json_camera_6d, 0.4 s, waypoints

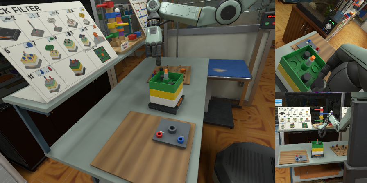R 110 -168 784, 15 85 50, -21 52 -83, 12, tips 20 34 148, 21 76 150, 9 54 76, -13 52 67. Base. Camera 494, -12 -86 -50
{"arm": {"position": [0.110, -0.168, 0.784], "rotation": [0.968, -0.017, -0.251, -0.205, 0.524, -0.827], "gripper": 0.012, "thumb": [0.020, 0.034, 0.148], "index": [0.021, 0.076, 0.150], "middle": [0.009, 0.054, 0.076], "ring": [-0.013, 0.052, 0.067]}, "base": [0.000, 0.000, 0.000]}

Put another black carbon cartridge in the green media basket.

{"arm": {"position": [0.097, -0.132, 0.719], "rotation": [0.983, -0.177, 0.055, 0.137, 0.488, -0.862], "gripper": 0.000, "thumb": [0.021, 0.041, 0.147], "index": [0.022, 0.069, 0.149], "middle": [0.009, 0.054, 0.076], "ring": [-0.013, 0.052, 0.067]}, "base": [0.000, 0.000, 0.000]}
